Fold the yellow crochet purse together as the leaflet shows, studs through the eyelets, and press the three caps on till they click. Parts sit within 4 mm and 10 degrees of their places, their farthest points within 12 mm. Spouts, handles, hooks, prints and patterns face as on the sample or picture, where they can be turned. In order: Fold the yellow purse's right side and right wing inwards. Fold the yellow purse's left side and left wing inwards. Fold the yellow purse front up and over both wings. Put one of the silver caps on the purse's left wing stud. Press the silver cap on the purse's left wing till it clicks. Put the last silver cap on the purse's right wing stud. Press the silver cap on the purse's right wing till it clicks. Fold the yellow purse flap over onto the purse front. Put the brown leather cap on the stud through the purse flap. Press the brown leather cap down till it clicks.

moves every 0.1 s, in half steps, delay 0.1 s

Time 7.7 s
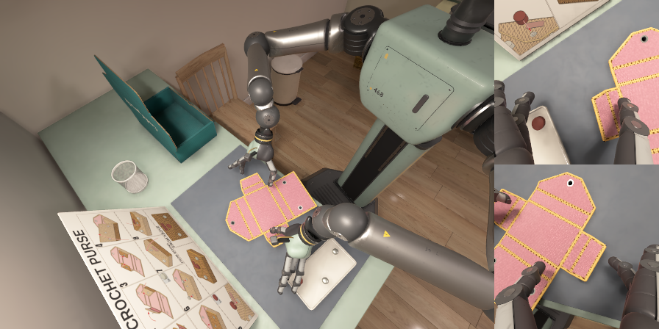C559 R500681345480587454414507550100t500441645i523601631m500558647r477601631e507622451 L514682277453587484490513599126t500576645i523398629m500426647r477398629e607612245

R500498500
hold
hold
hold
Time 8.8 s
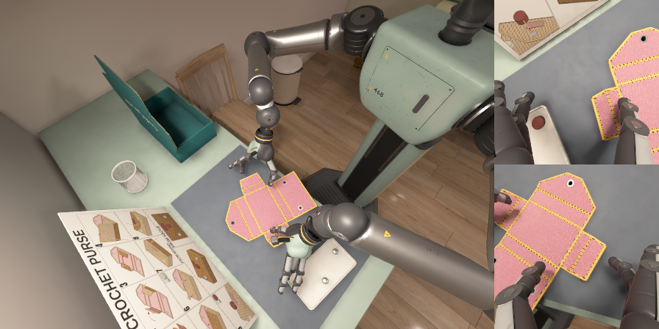C559 R500681345480587454414507550100t500441645i523601631m500558647r477601631e507622451 L514682277453587484490513599126t500576645i523398629m500426647r477398629e607612245

R502518501 L505524504
R502522497 L503524502
R505518494 L502518501
R507508490 L502512501
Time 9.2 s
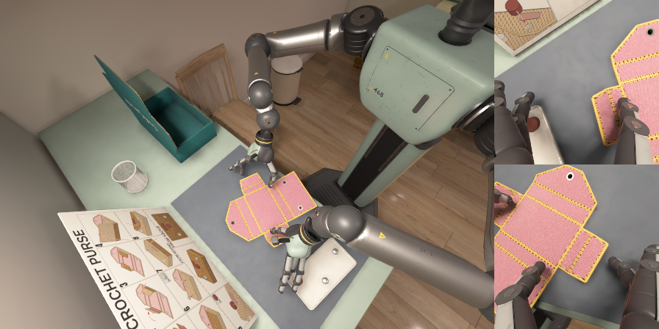C559 R501685345480587455413506550100t500441645i523601631m500558647r477601631e508624451 L515687278452586483489513599126t500576645i523398629m500426647r477398629e607615245

R508502489 L504510501
R507500488 L503512502
R504496491
R505492494
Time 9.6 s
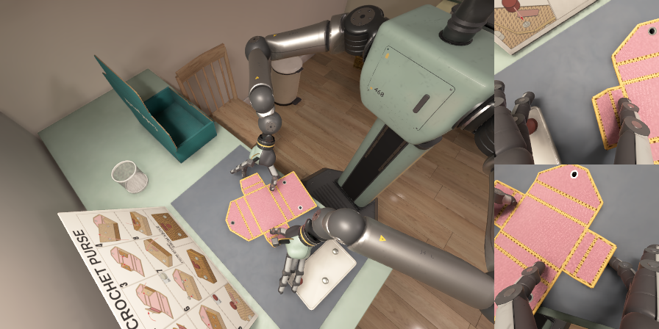C559 R502687342480587454413506550100t500441645i523601631m500558647r477601631e508626448 L515688278452586484488512599126t500576645i523398629m500426647r477398629e608616245

R506488489m500499500
R508488486
R508490483m500498500
R509494482
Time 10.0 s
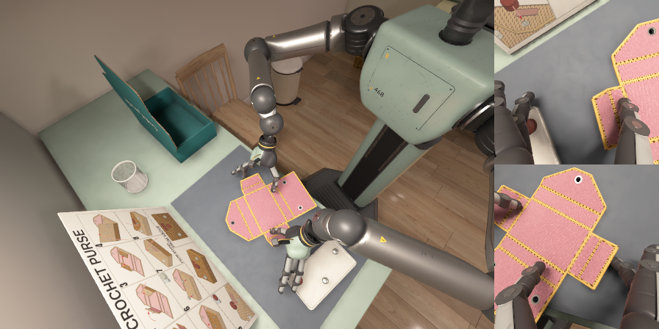C559 R503685340480587454414506550101t500441645i523601631m500559646r477601631e507625446 L515688278452586485489511599126t500576645i523398629m500426647r477398629e608616245

R509500482m500499500
R509504484
R510494483
R512482481e490480477 Lt500499501
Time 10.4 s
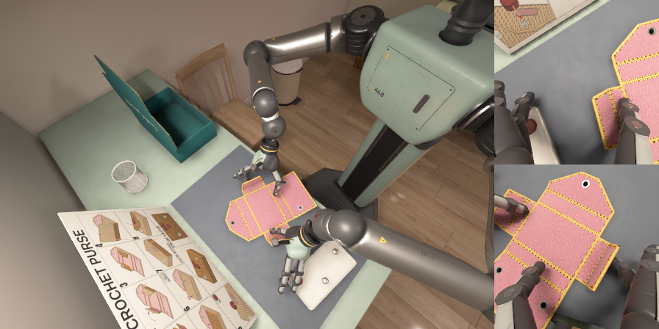C559 R505685336480587454413506550100t500441645i523601631m500558646r477601631e506625441 L515688278452586485489511599126t500576645i523398629m500426647r477398629e608616245

R512476477e487466470
R513478472e490474467
R514486471e494488465 Lt500498500
R514494471e495486464
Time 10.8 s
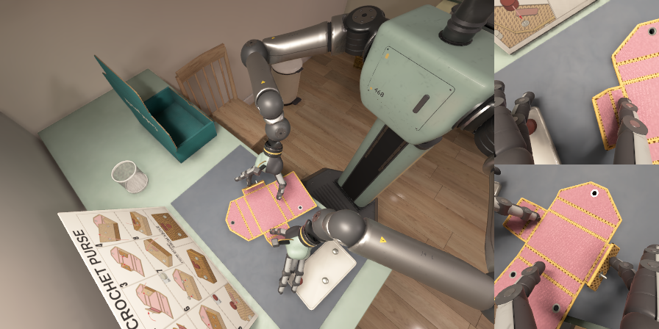C559 R507681331480587454413506550100t500441645i523601631m500558646r477601631e504620435 L515688278452586485488511599126t500576645i523398629m500426647r477398629e608616245

R514498471e494480465
R513502472e496486469
R512508474
R511512478 Lt500498501
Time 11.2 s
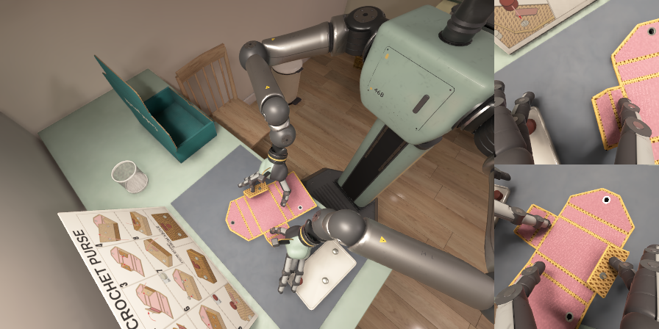C559 R510681324480587455413506550100t500441645i523601631m500558646r477601631e503617427 L515688278452586485489510599126t500576644i523398629m500426647r477398629e608616245

R508510489
hold
Rm500496501
Rm500495502
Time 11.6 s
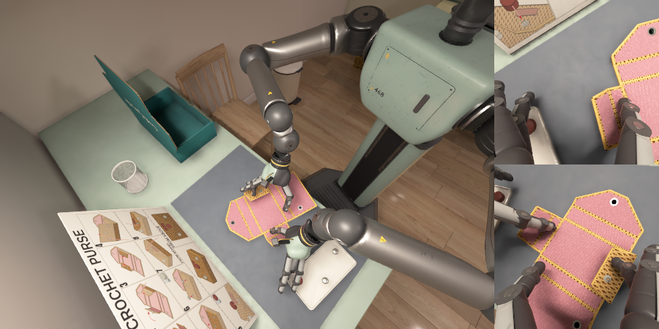C559 R512682321479587455413505550104t500441645i523601631m500562645r477601631e503618423 L515688278452586485488511599126t500576644i523398629m500426647r477398629e608616245

Rm500494502 L504504498t500497501
Rm500493502 L506484492t500497502
R502506501498500496500m500493502 L510460480
Rm500492502 L517456460t500500501
L527470443t500501499
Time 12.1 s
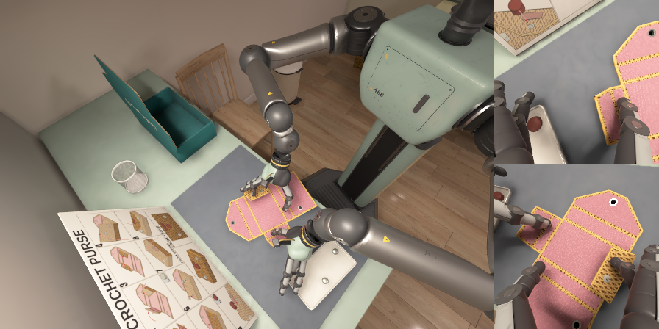C559 R511682321479587455414505550103t500440645i523601631m500561646r477601631e503617423 L515684276452586484489512599126t500574646i523398629m500426647r477398629e609614244

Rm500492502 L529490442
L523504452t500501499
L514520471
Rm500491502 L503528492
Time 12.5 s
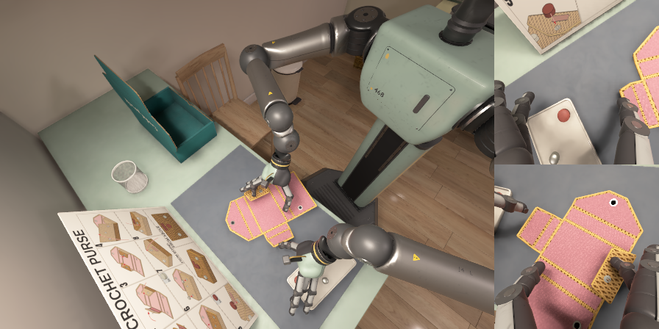C559 R511681321479587455414505550103t500440645i523601631m500560646r477601631e503618423 L521682264452586483489513599126t500575645i523398629m500426647r477398629e619612240

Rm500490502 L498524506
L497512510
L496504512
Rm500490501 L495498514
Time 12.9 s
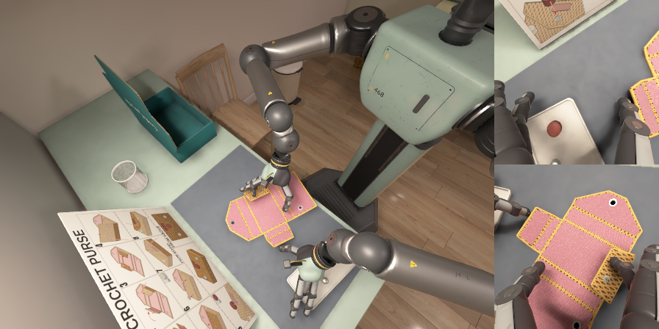C559 R511681321479587455414505550102t500440645i523601631m500560647r477601631e503617423 L521686264452586483489513599126t500575645i523398629m500426647r477398629e620614240

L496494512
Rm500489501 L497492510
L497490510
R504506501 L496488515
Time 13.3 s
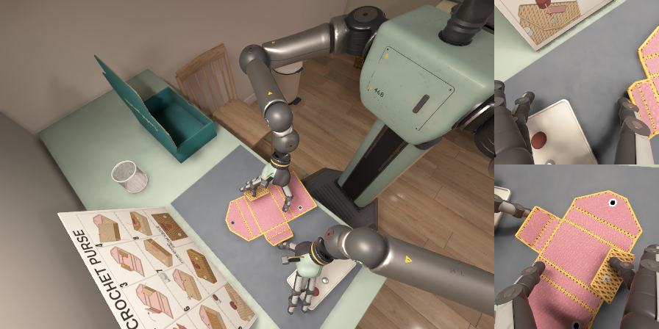C559 R511681321478587455414505550101t500440645i523601631m500559646r477601631e503617423 L520686266452586483489513599126t500575645i523398629m500426647r477398629e617614241

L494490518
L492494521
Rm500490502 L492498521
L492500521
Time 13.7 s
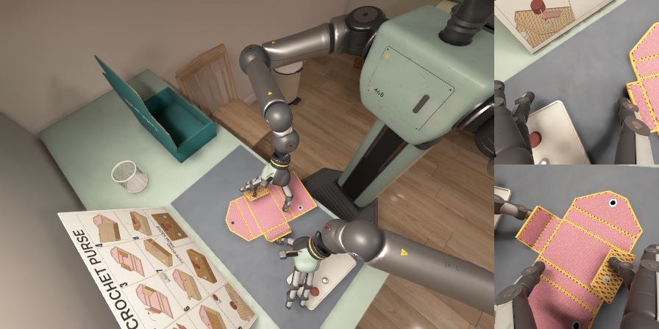C559 R511681321479587455414505550100t500440645i523601631m500558646r477601631e503617423 L518684269452586483489513599126t500575645i523398629m500426647r477398629e614614242

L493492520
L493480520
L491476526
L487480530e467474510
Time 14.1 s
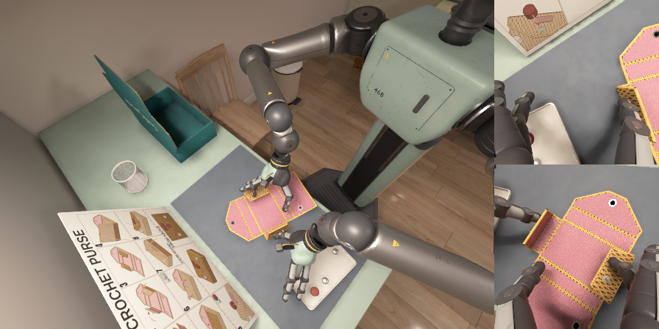C559 R511681321479587455414505550100t500440645i523601631m500558647r477601631e503617423 L516682273452586483489513599126t500575645i523398629m500426647r477398629e610613243

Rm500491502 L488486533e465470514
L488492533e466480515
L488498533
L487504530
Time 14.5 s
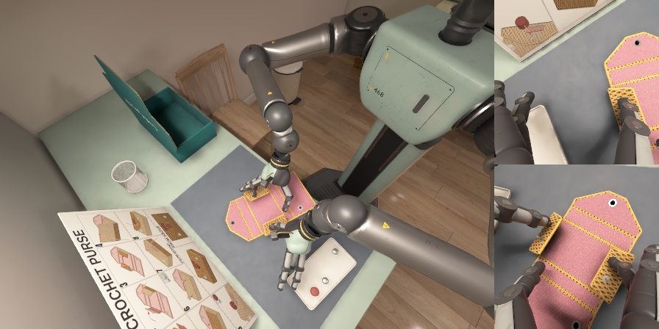C559 R511681321479587455414505550100t500440645i523601631m500558647r477601631e503617423 L513679280452586483489513599126t500575645i523398629m500426647r477398629e604608246

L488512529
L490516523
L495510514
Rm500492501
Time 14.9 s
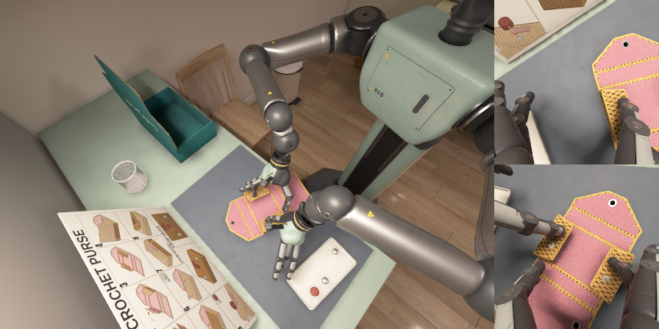C559 R511681321479587455414505550099t500440645i523601631m500557647r477601631e503617423 L511681286452586483489513599126t500576645i523398629m500426647r477398629e598609249

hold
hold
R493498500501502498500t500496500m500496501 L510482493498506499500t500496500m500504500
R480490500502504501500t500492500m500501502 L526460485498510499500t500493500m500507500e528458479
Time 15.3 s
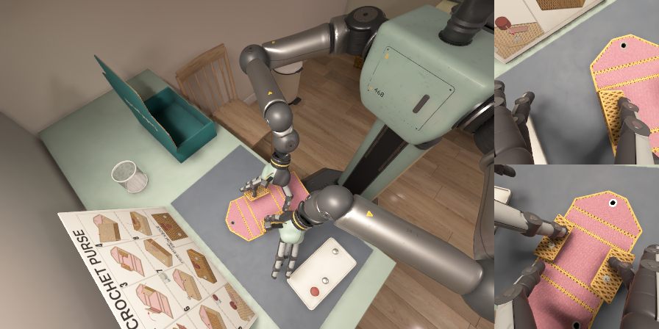C559 R511681321479587455414505550100t500440645i523601631m500558647r477601631e503617423 L510681287452586484489512599126t500575645i523398629m500426647r477398629e598609249

R464486498503506502500t500492500m500509501 L554448481500512500500t500490500m500510500e554450468
R457484498504506505500t500490500m500516499 L582456491502514501500t500489500m500510500
R454484495505506506500t500490500m500515498e496470485 L594472515503514500500t500494500m500501500
R451490496505508506500t500493500e495464486 L592488541503514500500t500495502i500502502m500511502r500502502
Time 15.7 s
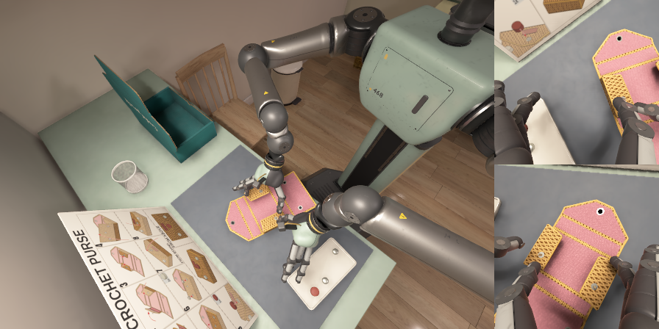C559 R504679320475587458416501554114t500432645i523601631m500563648r477601631e503615421 L521673284451586489497511599112t500566645i523398629m500436647r477398629e610602243

R447492498504508508500e499470484 L578502563501514498500t500505500i500499500m500501500r500499500e516488495
R447496498505508506500t500498500 L569512579501514498500t500501499m500503499e492484501
R447498498505508506500t500499500m500501500 L560520590503512500500t500498499m500500499e473496510
R450502497504508508500 L551526593503512500500t500496499m500501499e452508517
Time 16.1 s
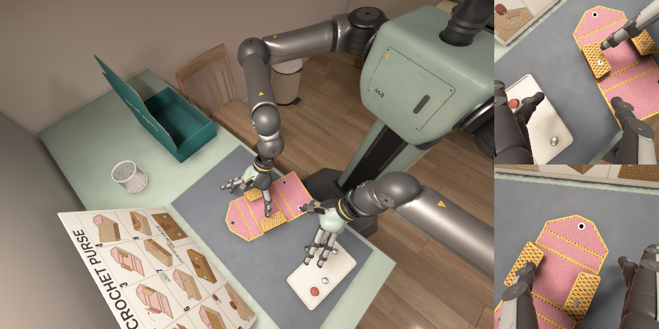C559 R492678319468587463419495558126t500425645i523601631m500573647r477601631e502608418 L539673296450586495508510599107t500565646i523397629m500441647r477397629e616599240

R456506499504508508500 L539534584503514500500t500496500m500501500e450518520
R464508498505506506500 L529536574503514500500t500490501i500503503m500517501r500503503e454526521
R478510499504506505500 L519534549503510500500t500500499i500501500m500501500r500501500
R488504499501504506500 L508526526503508500500t500499500m500503500
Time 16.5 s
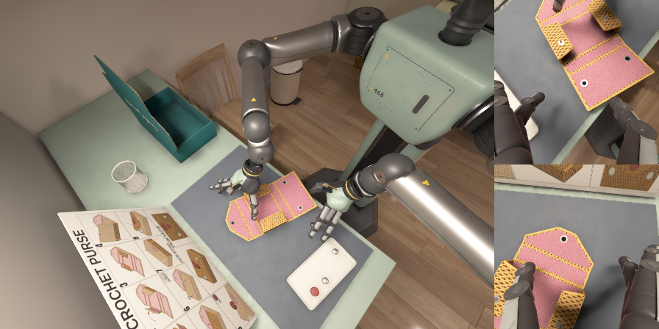C559 R482680318463587469422489562126t500424645i523601631m500574647r477601631e503608414 L547680314450586502517508598098t500560645i523397629m500444647r477397629e605603245

R499506502 L504516511t500502499m500492499
L502504504
Li500498498r500498498
hold
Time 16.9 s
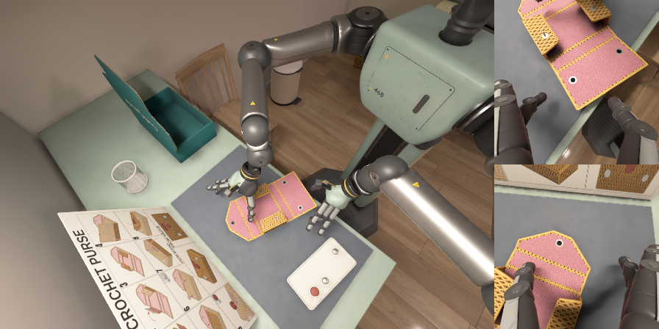C559 R480681318460586470424487563126t500424645i523601631m500574647r477601631e503608413 L548683317450586505521507598098t500560645i523402633m500444647r477402633e605606245

R502500501 Li500498498r500498498
hold
Li500498498r500498498
hold
R500504503 L503504502i500496497r500496497
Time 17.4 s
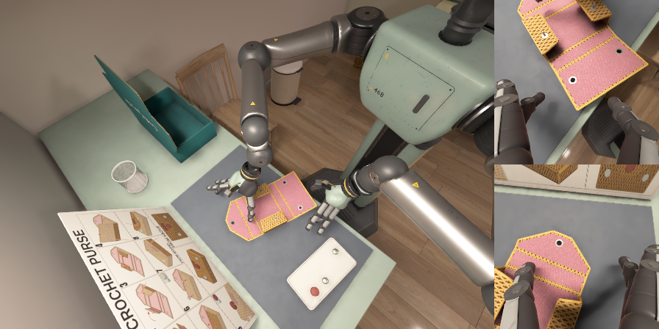C559 R480681318460586470424487563126t500424645i523601631m500574647r477601631e503608413 L548684317450587505521507598099t500559645i523404635m500442647r477404635e605606245

R499514502501502498500 L503512502497500500500
R499522502 L500518500
R502522501 L496520499500500500500i500496496r500496496
R500520503 L494520498i500496496r500496496
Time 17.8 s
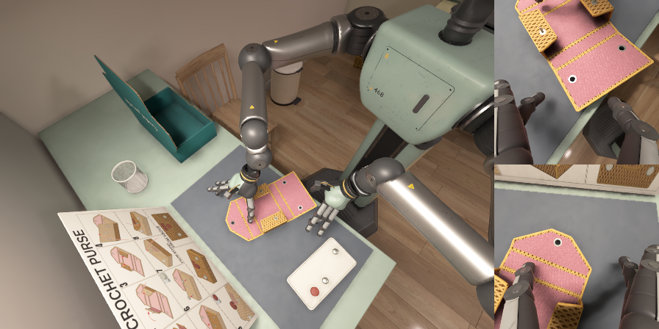C559 R480685318460587471424487564126t500424645i523601631m500574647r477601631e503609412 L548687317450587504521508598099t500559645i523401632m500442647r477401632e604608246

R502514501 L494514498
R503510502 L492506497
R502510504502500501500 L489500494
R503510502 L490496497
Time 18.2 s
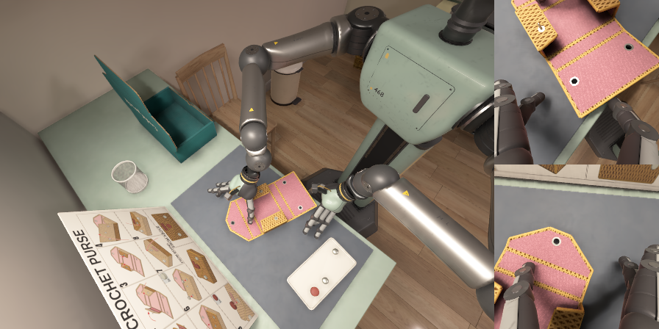C559 R480687318460587470424488564126t500424645i523601631m500574647r477601631e503611413 L546689316450587504521507598099t500559645i523401633m500442647r477401633e606611245

R503510502 L493492500
L494486498
L494480498
L492474497
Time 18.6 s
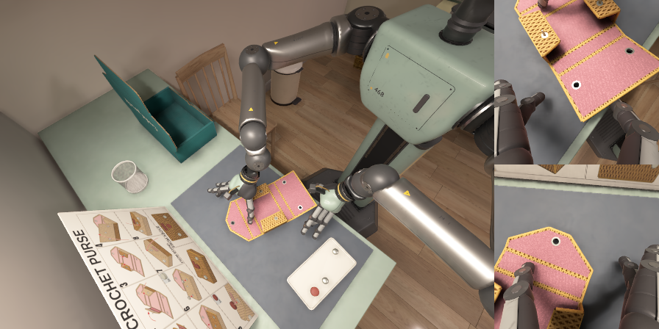C559 R480687318461587469424489565126t500423645i523601631m500574647r477601631e503611413 L545687316450587504521507597100t500560645i523401633m500442647r477401633e606610245

Rt500502501 L488470496
L483466492
L477464490t500499501
L470466487
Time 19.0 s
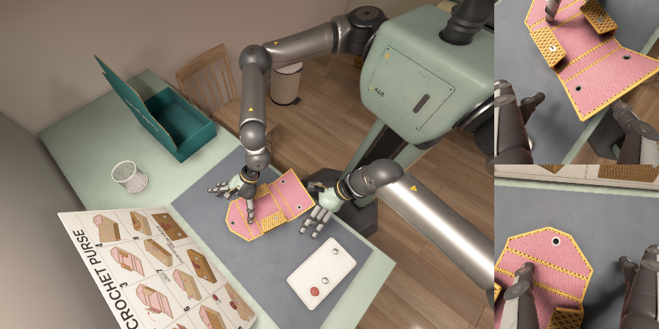C559 R480687318461587469424489565126t500424645i523601630m500574647r477601630e503612413 L542681314450587504521507598100t500560645i523401633m500442647r477401633e606606245

Rt500502501 L464470485
L464478485
Rt500503501 L462484484
L463492482
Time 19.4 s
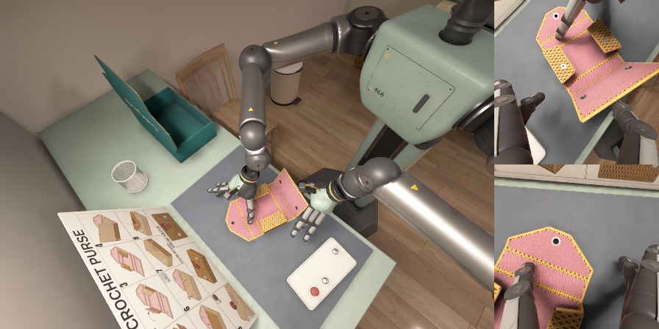C559 R480687318461587469424489564126t500423645i523601630m500574647r477601630e503612413 L534675311450587504521507598099t500560645i523401633m500442647r477401633e605602245

L465498484
L465498484
L460490483e490492503
L459486482t500500499
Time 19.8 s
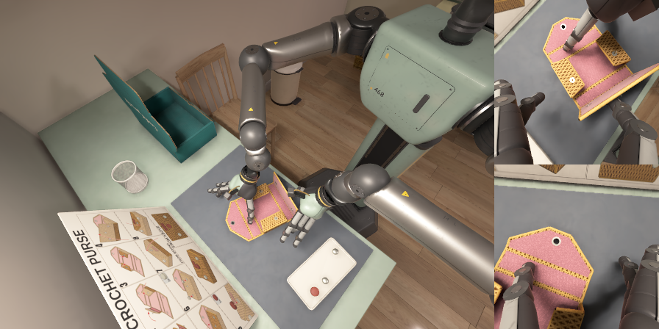C559 R480687318461587469424489564126t500424645i523601630m500574647r477601630e503612413 L525675307450587504521507598099t500560645i523401633m500442647r477401633e604602245

Rt500503501 L457492480
L457498480
L459504482
L466508485
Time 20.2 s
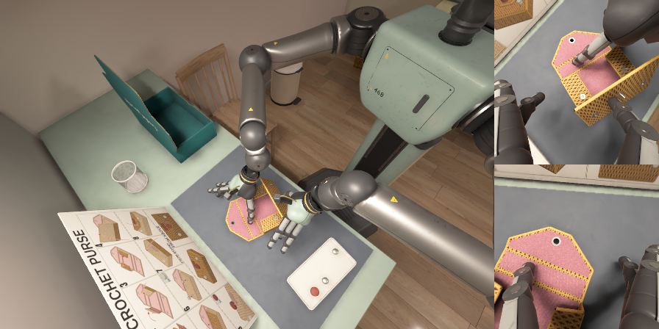C559 R480687318461587469424489564126t500424645i523601630m500574647r477601630e503612413 L516673303450587504521507598099t500560645i523401633m500442647r477401633e602601246

L471512486
L477512490
L483510492
L497504498
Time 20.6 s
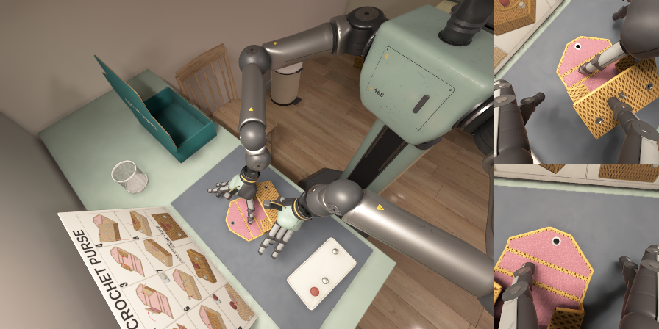C559 R480687318461587469424489564126t500424645i523601630m500574647r477601630e503612413 L510676300450587504521507598099t500560645i523401633m500442647r477401633e600603248

Rt500504501 L515498506
L532500514
Rt500504502 L544508521
L549518524
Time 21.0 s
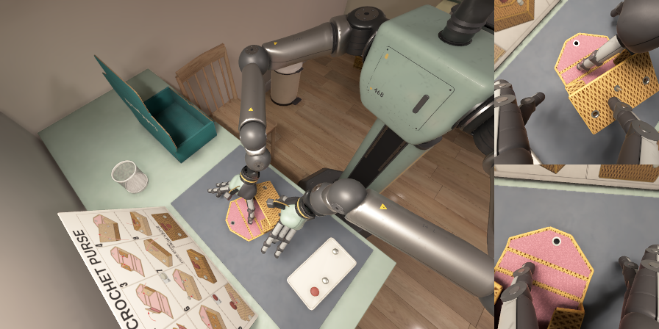C559 R480687318461587469424489564126t500424644i523601630m500574647r477601630e503612413 L513677301450587504521507598099t500560645i523401633m500442647r477401633e601603247

L546522522
L540524517
L526520512
L514520508
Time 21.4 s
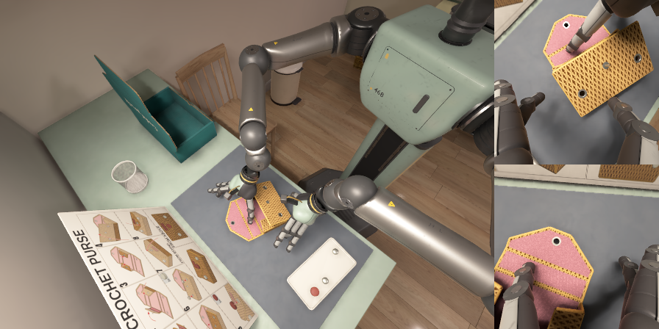C559 R480687318461587469424489564126t500424645i523601630m500574647r477601630e503612413 L523682306450586504521508598099t500560645i523401633m500442647r477401633e604606246

L503520502
L497516498
L491506496
L486498495
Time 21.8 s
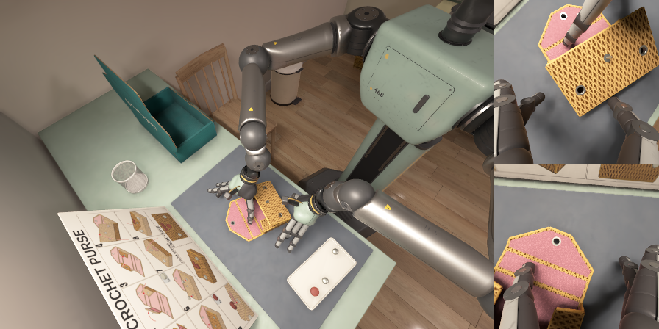C559 R480687318461587469424489564126t500424645i523601630m500574647r477601630e503612413 L523685306450587504521507598099t500560645i523401633m500442647r477401633e604608246

L486496495
L488496496
L490496497t500500501
L497498500
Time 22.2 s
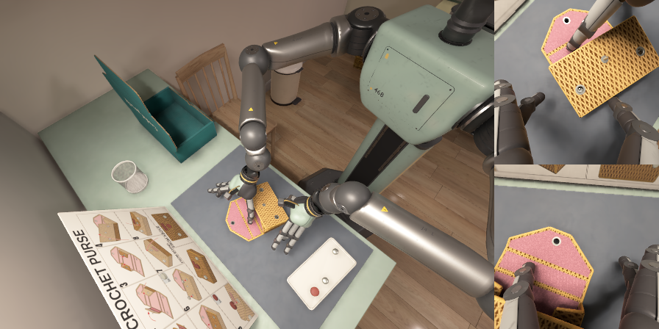C559 R480687318461587469424489564126t500424645i523601630m500574647r477601630e503612413 L520685304450587504521507598100t500560644i523401633m500442647r477401633e603608246

L509498504
L512496507
L509498504
hold
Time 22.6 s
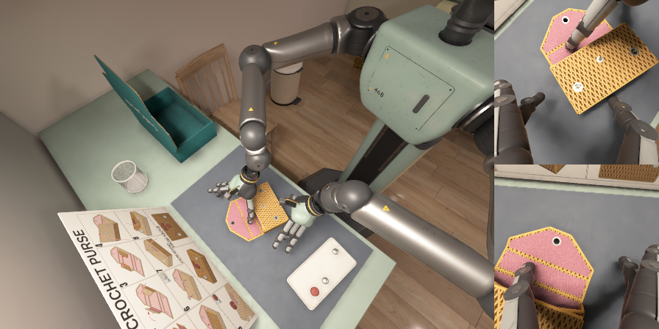C559 R480687318461587469424489564126t500424645i523601630m500574647r477601630e503612413 L521685305450587504521507598100t500560645i523401633m500442647r477401633e604608246

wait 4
L500500500
hold
hold
hold
R500498503506502502500 L510484487501496496500t500497500m500503500
R496486502507502500500 L520470470500492490500t500493500m500507500e509466492
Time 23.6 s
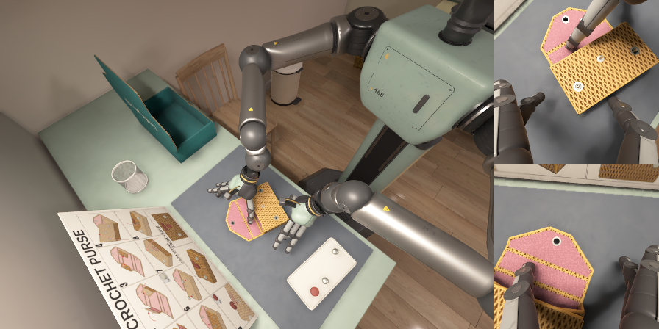C559 R480687318461587469424489564126t500424645i523601630m500574647r477601630e503612413 L521685305450587504521507598100t500560645i523401633m500442647r477401633e604608246

R484474498507502498500t500504501 L532470447502490487500t500490500m500510500
R474466495505504496500t500499500 L541478431501488486500t500490500m500512500
R465470494505504496500t500498499 L549484421501488486500t500492500m500512495
R460478493505504494500t500497499 L548492419502488484500t500494499m500512490
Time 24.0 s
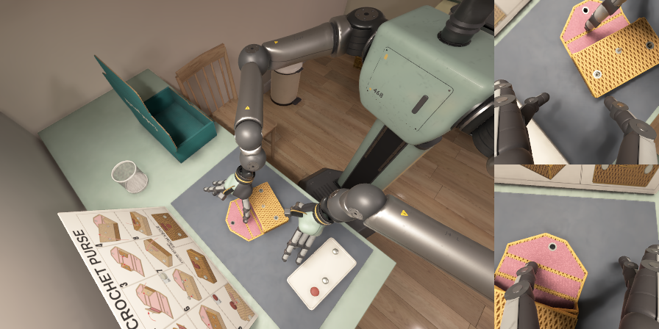C559 R476683317463589474426488566126t500428646i523601630m500574647r477601630e503608410 L527680294458591501514505599083t500552645i523401633m500451647r477401633e610602243

R456486495505504494500 L548500419502488484500t500495498m500511486
R458492493504504495500e508480466 L546504422501488486500t500494495m500510488
R455496494504504495500e510474460 L546510422501488486500t500492492m500510493
R455496494504504495500 L546516422502488484500t500491489m500510497
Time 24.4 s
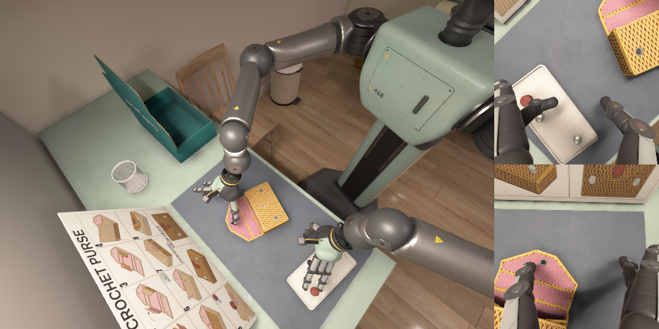C559 R467680316466592478427489567126t500425645i523601630m500574647r477601630e505604404 L538679276468595500505502600061t500545644i523401633m500467634r477401633e622601239

R459500494504504495500 L541524431502488484500t500490487m500506499e525496494
R465506496504504495500 L532528447501488486500t500490491m500505500e508486499
R477508500502502497500 L520528467500490490500t500492495m500504500e497490500
R488510503502502497500 L512524487500494493500t500493498
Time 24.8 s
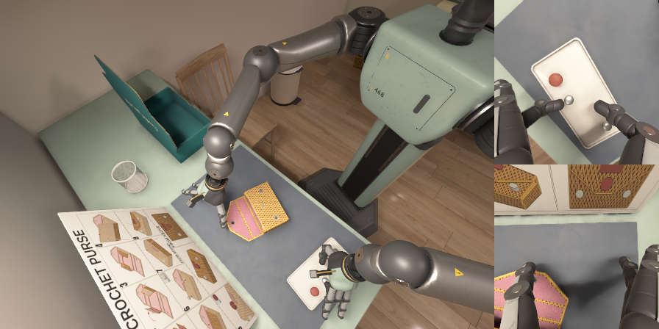C559 R458680314470594482429490569126t500425645i523602630m500574647r477602630e508601395 L547684261479598499496500600040t500533631i523401633m500475631r477401633e629599237

R495504504 L504512498t500494500
L502504501500500497500t500494501
L500500503t500496500i500496497m500502499r500496497
Lt500495498i500498499m500506497r500498499
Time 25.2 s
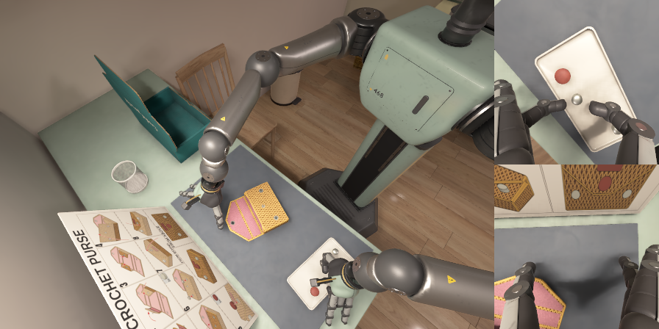C559 R456682313471594483429491570126t500425645i523602630m500574647r477602630e509602392 L548688258483598499494500600030t500526629i523401633m500478631r477401633e629600237

Lt500499500i500496497m500501500r500496497
Lt500500499m500502500
Lt500500501m500497502
hold
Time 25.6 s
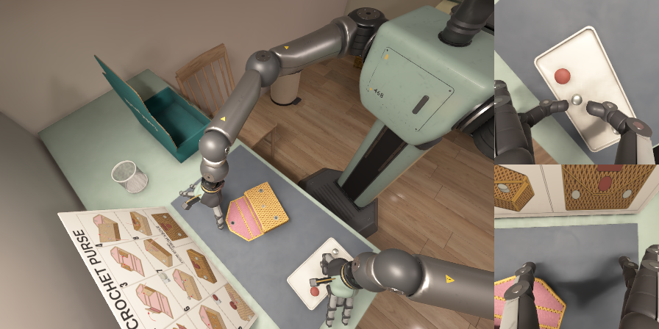C559 R456682313471594483429491570126t500425645i523602630m500574647r477602630e509602392 L548688258483599499494500600024t500523628i523399630m500481630r477399630e628600237

hold
R502500507 L502496504m500499500
hold
R502498504
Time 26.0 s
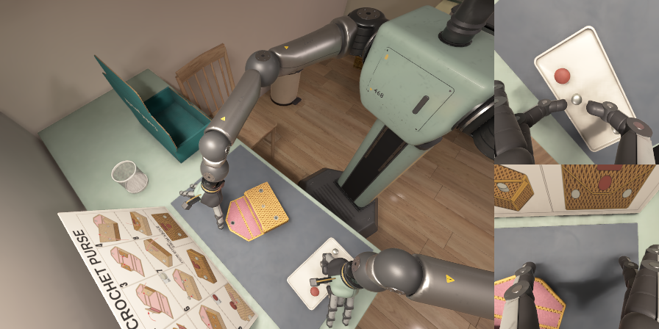C559 R456682314471594483429491570126t500425645i523602630m500574647r477602630e509602392 L548688258483599499494500600026t500523629i523397629m500479631r477397629e628600237

hold
hold
L502508501
L503518500
L503522500
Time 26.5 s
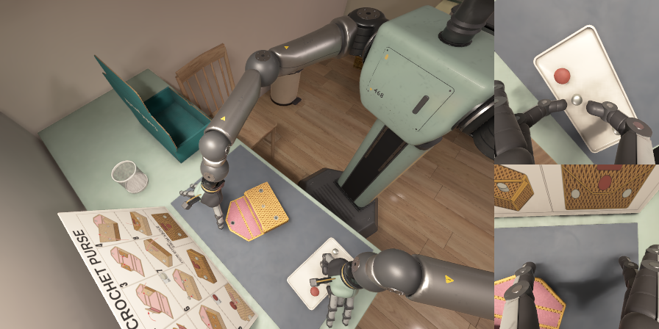C559 R456682314471594483429491570126t500425645i523602630m500574647r477602630e509602392 L549690258483599499494500600026t500523629i523397629m500479631r477397629e628600237

L500518500499498502500
L500514503
L502508504
hold
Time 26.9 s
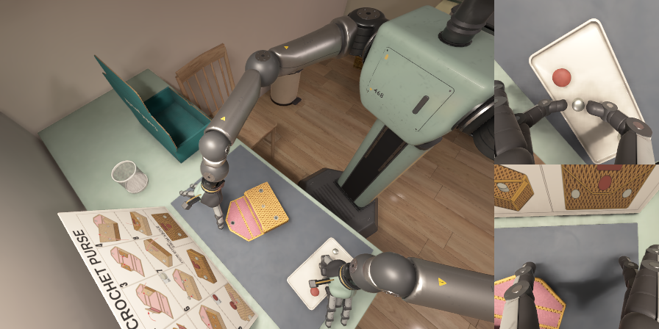C559 R456682314471594483429491570126t500425645i523602630m500574647r477602630e509602392 L548693258482598498493501600025t500523629i523397629m500480630r477397629e628602237

L502502501m500499501
L502502501
Lm500498501
Lm500498502
Lm500497502
Lt500498500m500500502
L502498501t500495500m500504501
L502494501t500495500
